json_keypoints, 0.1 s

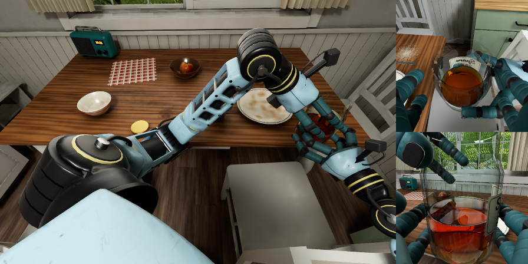R 564 75 236, 47 88 1, 88 -47 0, 73, tips 19 -45 131, 19 44 131, -19 44 131, -19 -44 131. L 546 94 299, 59 -50 -63, -65 -76 0, 95, tips 19 55 131, 19 -56 131, -19 -55 131, -19 55 131. Camera 139 57 588, 44 48 -76, 72 -69 -2
{"right": {"points": [507.7, -31.3, 234.9, 523.4, 96.4, 235.7, 605.1, 52.7, 235.9], "thumb": [18.5, -44.6, 130.6], "index": [18.6, 44.2, 131.2], "middle": [-18.6, 43.6, 131.2], "ring": [-18.6, -44.2, 131.3]}, "left": {"points": [475.8, 153.9, 375.5, 508.8, 50.1, 299.2, 583.6, 136.9, 299.4], "thumb": [18.6, 55.3, 130.8], "index": [18.6, -55.5, 131.3], "middle": [-18.6, -55.0, 131.4], "ring": [-18.6, 55.5, 131.2]}}

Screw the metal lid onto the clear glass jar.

{"right": {"points": [508.2, -31.5, 236.1, 530.8, 92.6, 236.8, 599.2, 55.8, 237.1], "thumb": [18.6, -10.1, 123.9], "index": [18.6, -8.0, 115.3], "middle": [-18.6, -7.9, 114.7], "ring": [-18.6, 7.3, 115.2]}, "left": {"points": [455.5, 175.0, 401.1, 489.3, 73.6, 322.1, 561.9, 161.3, 322.7], "index": [18.6, -55.2, 131.0], "middle": [-18.6, -55.3, 131.1], "ring": [-18.6, 55.9, 131.2]}}
